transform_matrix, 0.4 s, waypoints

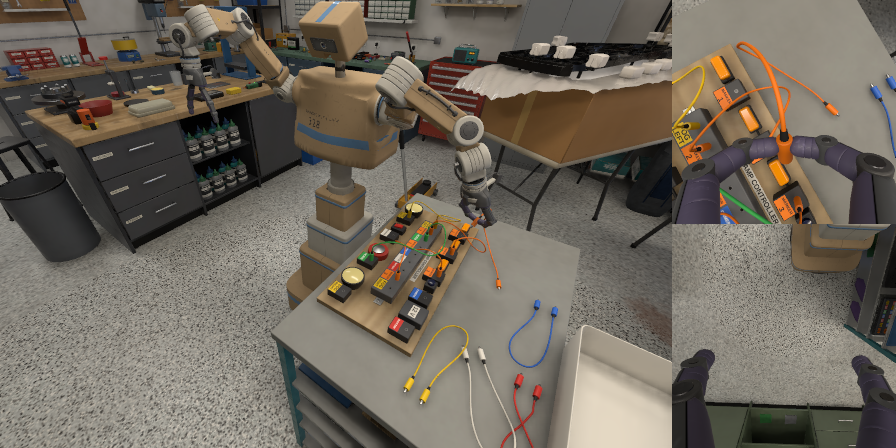R 431 -291 1221, 2 0 -100, 0 100 0, 126, tips 0 -74 146, 0 74 147. L 178 631 1017, -33 21 -92, 44 90 4, 7, tips 0 13 130, 0 -11 130. Base. Camera 1007 725 1551, -64 -48 -60, -60 80 0
right matrix: -1.000 0.001 0.022 0.431 0.001 1.000 -0.002 -0.291 -0.022 -0.002 -1.000 1.221; gripper: 0.126; thumb: 0.000 -0.074 0.146; index: 0.000 0.074 0.147
left matrix: -0.832 0.443 -0.334 0.178 0.393 0.896 0.208 0.631 0.392 0.042 -0.919 1.017; gripper: 0.007; thumb: 0.000 0.013 0.130; index: 0.000 -0.011 0.130
base: 0.000 0.000 0.000

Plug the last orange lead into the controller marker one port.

right matrix: -1.000 0.001 0.022 0.431 0.001 1.000 -0.001 -0.291 -0.022 -0.001 -1.000 1.221
left matrix: -0.587 0.465 -0.663 0.203 0.293 0.885 0.361 0.548 0.754 0.017 -0.656 1.012; gripper: 0.000; thumb: 0.000 -0.007 0.115; index: 0.000 0.019 0.105
